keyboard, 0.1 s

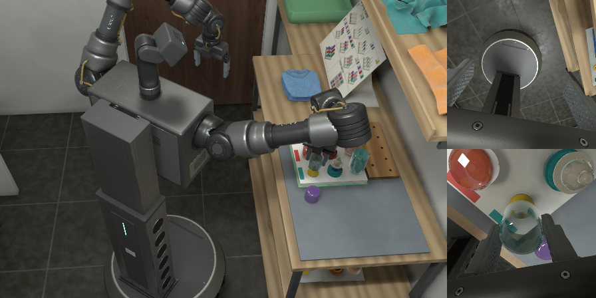R 361 1344 1093, 0 100 0, 90 0 -44, 48. L -17 1172 1376, 0 100 0, 85 0 -52, 110. Base. Camera 1458, 2 76 64, 100 -2 0

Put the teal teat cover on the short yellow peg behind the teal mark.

R> f10 x3
